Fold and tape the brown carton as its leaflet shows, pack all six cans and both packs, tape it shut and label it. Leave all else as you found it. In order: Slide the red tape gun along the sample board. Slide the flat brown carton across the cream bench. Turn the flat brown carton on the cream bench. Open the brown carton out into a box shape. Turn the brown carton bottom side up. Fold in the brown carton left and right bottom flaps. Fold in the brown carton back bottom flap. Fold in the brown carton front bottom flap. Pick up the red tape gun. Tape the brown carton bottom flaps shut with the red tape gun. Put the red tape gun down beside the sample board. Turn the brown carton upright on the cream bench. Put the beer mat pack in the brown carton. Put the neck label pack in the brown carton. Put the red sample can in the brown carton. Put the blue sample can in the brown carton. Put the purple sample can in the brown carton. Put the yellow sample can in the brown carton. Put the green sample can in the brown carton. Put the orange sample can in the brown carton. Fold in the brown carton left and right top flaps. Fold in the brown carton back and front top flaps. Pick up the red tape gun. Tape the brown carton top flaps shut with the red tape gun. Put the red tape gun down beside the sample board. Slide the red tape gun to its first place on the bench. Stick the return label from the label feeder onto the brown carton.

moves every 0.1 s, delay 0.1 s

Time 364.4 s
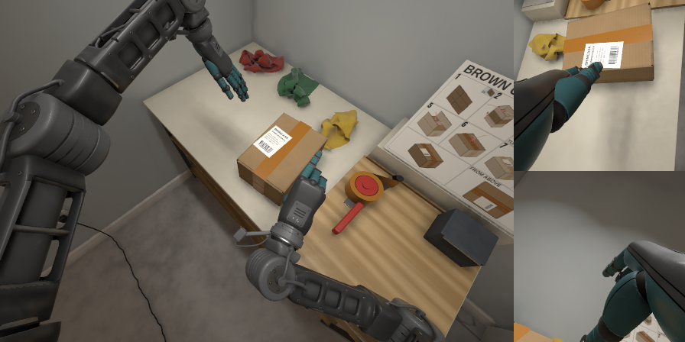C562 R527603301535550579533415540071t515488623i515604624m507544574r490540566e581637223 L465599368459591505409459510029t556396575i526357597m505347602r483355597e425559293 E510562

hold
hold
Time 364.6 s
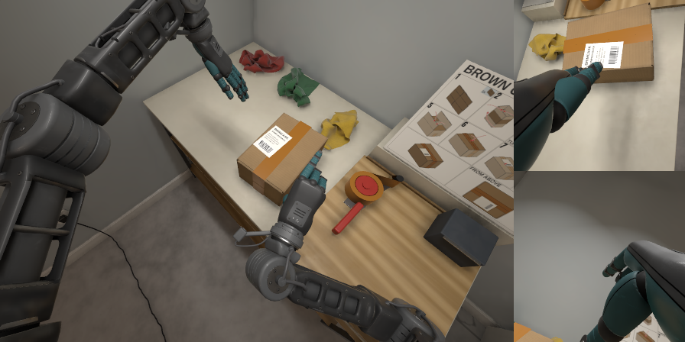C562 R527603301535550579533415540071t515488623i515604624m507544574r490540566e581637223 L465599368459591505409459510029t556396575i526357597m505347602r483355597e425559293 E510562

hold
hold
hold
hold
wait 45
done
